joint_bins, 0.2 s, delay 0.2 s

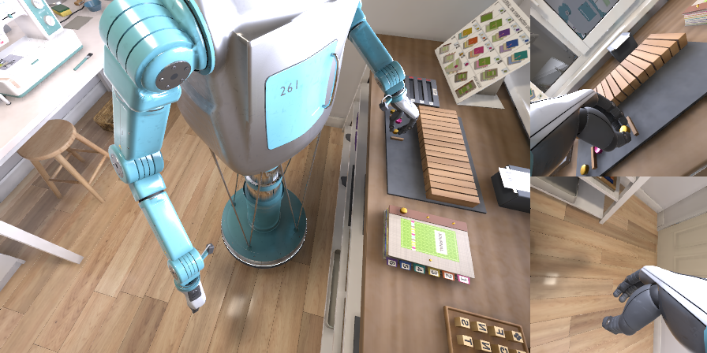R joints -22 18 7 79 2 -48 7, 144 -444 619, -51 -21 -84, 86 -24 -46, 40, tips 15 19 125, 21 74 125, 4 75 126. L joints -44 40 9 120 -1 -51 67, 244 443 802, 0 0 -100, -81 -58 0, 11, tips 16 -34 124, 24 -60 125, 7 -60 125. Torso joints 382. Base. Camera 396 -347 1464, -41 37 -84, 67 74 0

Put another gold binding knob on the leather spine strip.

128 128 128 127 128 128 128 108 128 128 128 128 128 128 128 128 128 166 107 106 124 109 90 133 0 128 127 127 128 129 128 127 129 127 128 128 128 128
